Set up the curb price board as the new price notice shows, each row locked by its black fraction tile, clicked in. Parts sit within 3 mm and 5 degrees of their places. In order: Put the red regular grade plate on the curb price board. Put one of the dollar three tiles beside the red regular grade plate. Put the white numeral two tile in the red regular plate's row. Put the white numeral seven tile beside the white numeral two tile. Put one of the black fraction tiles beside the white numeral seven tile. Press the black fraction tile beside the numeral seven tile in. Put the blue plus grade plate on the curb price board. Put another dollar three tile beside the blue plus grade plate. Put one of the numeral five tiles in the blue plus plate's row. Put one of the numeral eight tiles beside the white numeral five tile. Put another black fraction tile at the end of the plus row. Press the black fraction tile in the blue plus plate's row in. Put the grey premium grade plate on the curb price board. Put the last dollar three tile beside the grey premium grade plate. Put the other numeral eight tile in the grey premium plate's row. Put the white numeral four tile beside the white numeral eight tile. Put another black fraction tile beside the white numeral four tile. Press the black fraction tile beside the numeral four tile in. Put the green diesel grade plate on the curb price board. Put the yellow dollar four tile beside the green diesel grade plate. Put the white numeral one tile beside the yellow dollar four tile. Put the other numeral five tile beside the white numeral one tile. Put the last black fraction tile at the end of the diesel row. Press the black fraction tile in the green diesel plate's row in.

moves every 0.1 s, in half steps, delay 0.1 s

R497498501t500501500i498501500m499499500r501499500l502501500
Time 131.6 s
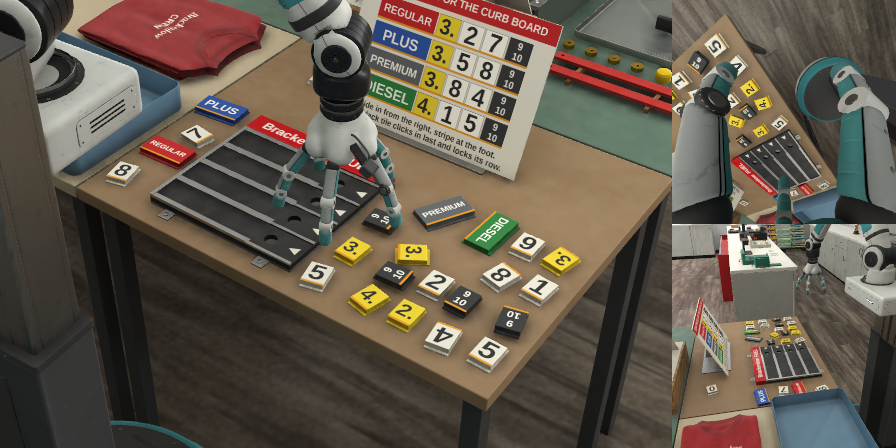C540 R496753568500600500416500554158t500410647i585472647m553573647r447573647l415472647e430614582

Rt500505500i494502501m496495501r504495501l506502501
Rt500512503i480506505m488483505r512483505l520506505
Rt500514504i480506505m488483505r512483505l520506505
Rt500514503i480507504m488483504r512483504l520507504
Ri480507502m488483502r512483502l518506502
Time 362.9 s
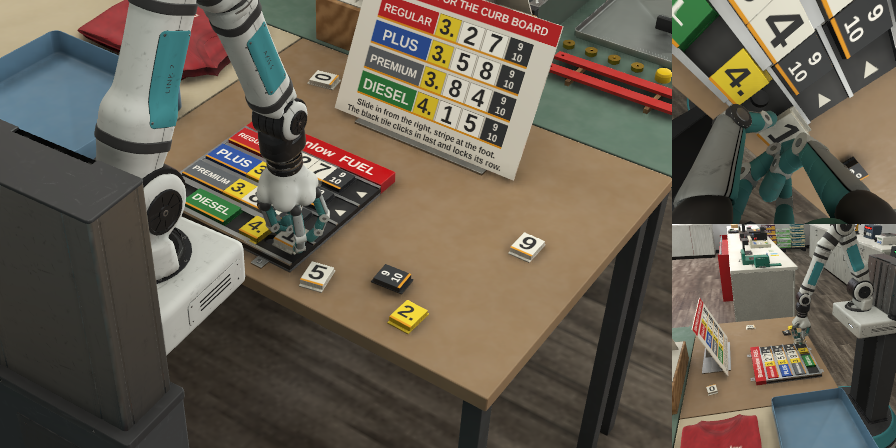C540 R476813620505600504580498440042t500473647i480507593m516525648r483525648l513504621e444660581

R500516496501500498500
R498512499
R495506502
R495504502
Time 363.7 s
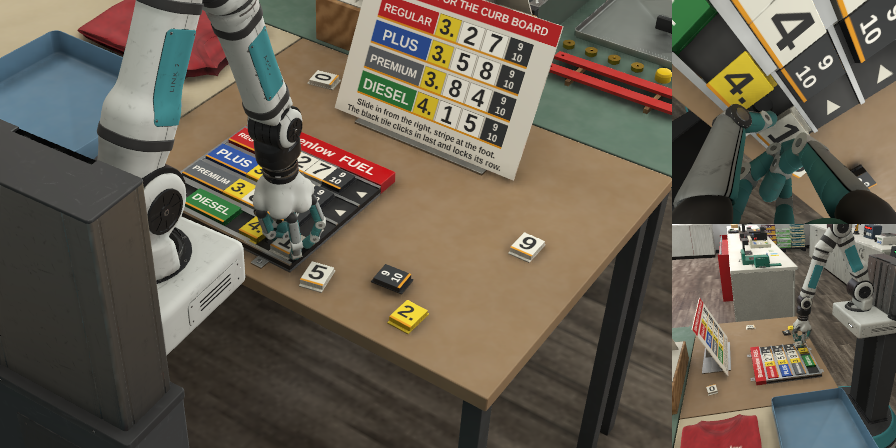C540 R474817621506600504580498440042t500473647i480507593m516525648r483525648l513504621e446661585

R476504521493500505500
R470502523495500504500
R464500526
R460500529
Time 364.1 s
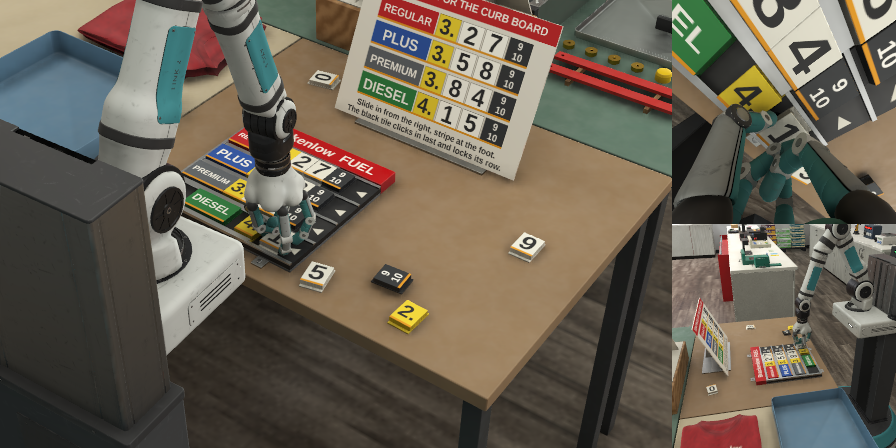C540 R468818626502600499580498440042t500473647i480507593m516525648r483524648l513504621e444663590

R468498522500500500500
R480498512
R493500505
hold
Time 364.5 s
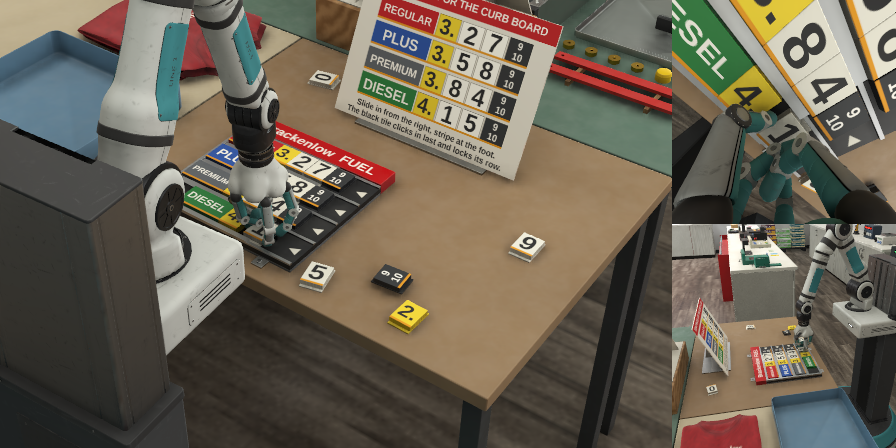C540 R462818630502600498580497440042t500473647i480507593m516525648r483524648l513504621e441663592

R501498498
hold
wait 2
R501500498
R504500497
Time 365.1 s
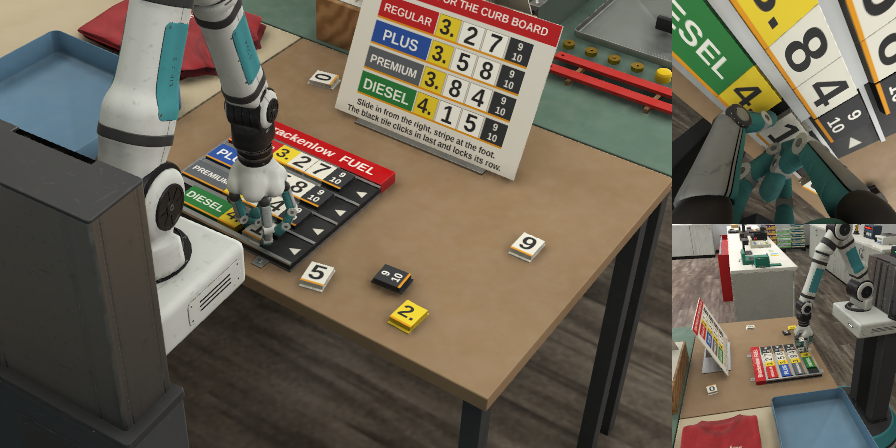C540 R462818630502600499580498440042t500473647i480507593m516525648r483524648l513504621e441663591

R504500497
hold
hold
Rt500483499m502503500r496504498
Rt500487497m503505500r494506498
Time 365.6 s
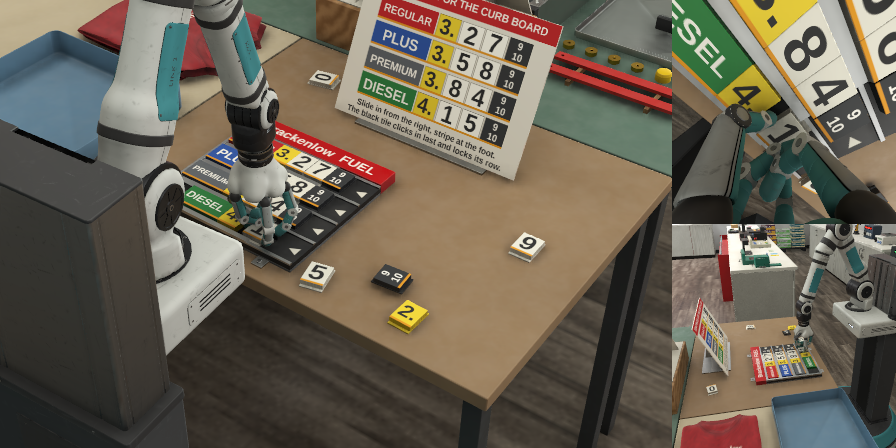C540 R462818630502600499580498441043t500470646i480507593m516524647r483524647l513504621e442663591

Rt500488495m505507500r494506498
Rt500488499m502504501r497504500
Rt500495502m500500501r501499501
Rt500500504m498497501r503498502
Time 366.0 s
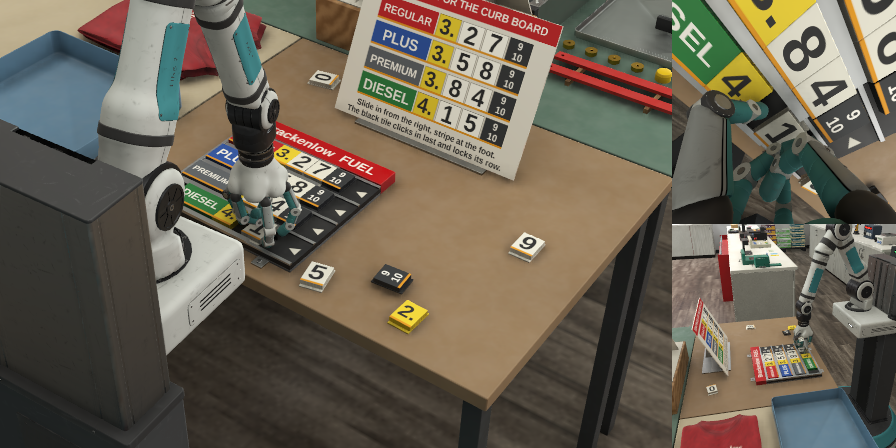C540 R462818630502600499580498440062t500454644i480507593m519529648r478529646l513504621e442663592

Rm496494501r503497501
Rt500503501m495492499r502498500
Rm494492498
hold
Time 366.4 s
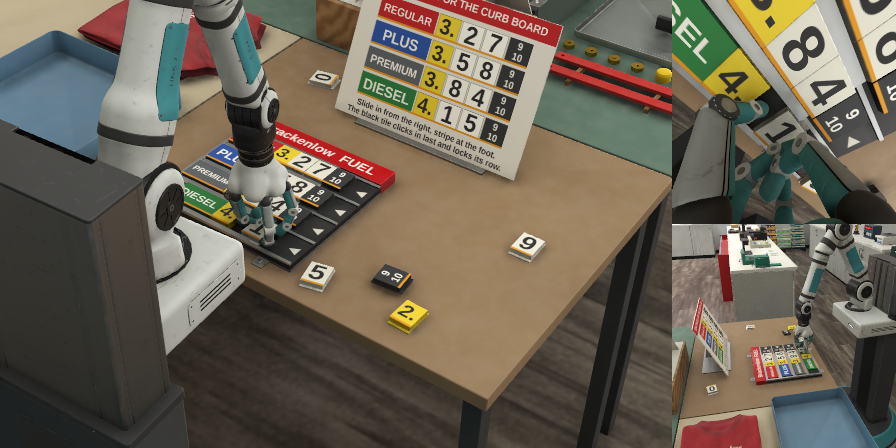C540 R462818630502600499580498440052t500458646i480507593m514522648r481526647l513504621e442663591

Rt500501500m500500499
Rt500503499m503504500
Rt500504499m504505501
R501498498t500504499m503504501
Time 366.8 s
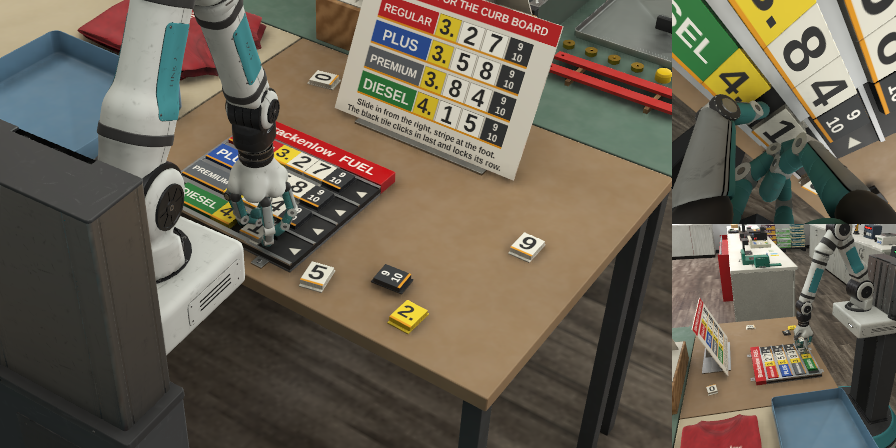C540 R462818630502600499580498440051t500460646i480507593m515523647r481526647l513504621e442663592

R501486498t500500501m503503500
R502474496t500498501
R506464492500498500500t500497501m502501500
R515460483500496500500
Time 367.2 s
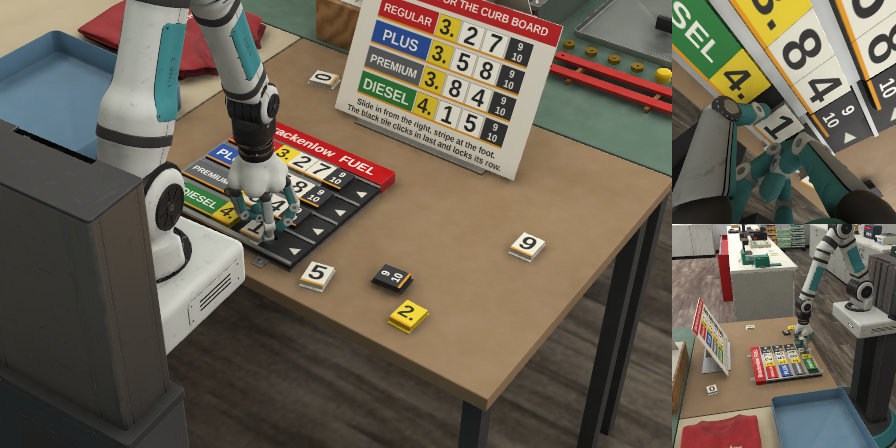C540 R462813630502600499581498441054t500460646i480507593m518526647r481526647l513504621e440661587

R535468464502492501500
R554480447501486503500
R571490438501484503500
R578496432501482503500
